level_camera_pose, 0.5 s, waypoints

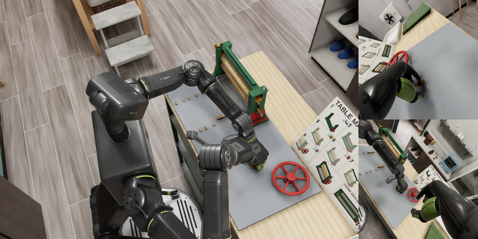R 74 917 457, 0 100 0, 70 0 71, 18, tips 15 24 124, 15 69 125, 7 44 74, -10 40 66, -22 39 59. L 180 1283 612, 1 100 0, -57 0 82, 17, tips 15 -24 124, 15 -69 125, 6 -43 74, -10 -40 66, -22 -39 60. Base. Camera 1310, -9 82 56, 99 11 0
R518729364500600500570500571018t500500500i500500500m500500500r500500500l500500500 L545821403501600500443500582017t500500500i500500500m500500500r500500500l500500500 B500500500

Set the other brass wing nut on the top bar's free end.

R519729364 L545821403501600500443500582006t500492500i500508500m500499500l501500499
